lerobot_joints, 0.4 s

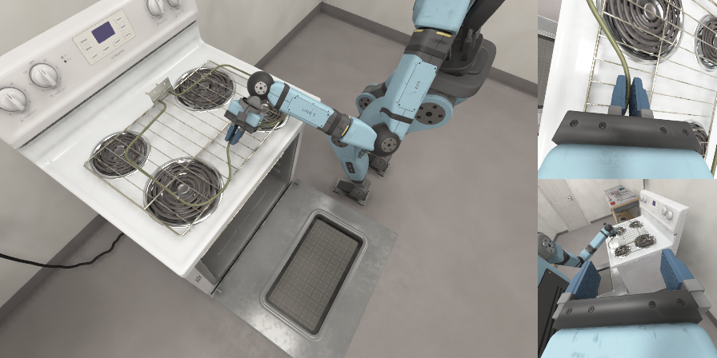R joints 43 16 -20 139 -108 73 9, 399 -55 1074, 23 97 -13, 97 -23 -4, 94. L joints -11 36 35 104 2 -86 -108, 379 796 688, 13 68 -73, 97 5 22, 10. Torso joints 402. Camera 24 1168 1354, 25 -42 -87, -83 -55 3
{"right_j1.pos": 43.3, "right_j2.pos": 16.0, "right_j3.pos": -20.2, "right_j4.pos": 139.1, "right_j5.pos": -108.1, "right_j6.pos": 72.8, "right_j7.pos": 8.6, "right_grip.pos": 100, "left_j1.pos": -11.0, "left_j2.pos": 35.9, "left_j3.pos": 34.9, "left_j4.pos": 103.7, "left_j5.pos": 1.8, "left_j6.pos": -86.2, "left_j7.pos": -107.5, "left_grip.pos": 11, "t1.pos": 401.5}

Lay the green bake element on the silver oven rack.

{"right_j1.pos": 43.3, "right_j2.pos": 16.1, "right_j3.pos": -20.1, "right_j4.pos": 139.1, "right_j5.pos": -108.0, "right_j6.pos": 72.8, "right_j7.pos": 8.6, "right_grip.pos": 100, "left_j1.pos": -7.4, "left_j2.pos": 36.3, "left_j3.pos": 30.2, "left_j4.pos": 99.7, "left_j5.pos": -0.3, "left_j6.pos": -85.7, "left_j7.pos": -106.4, "left_grip.pos": 0, "t1.pos": 401.5}
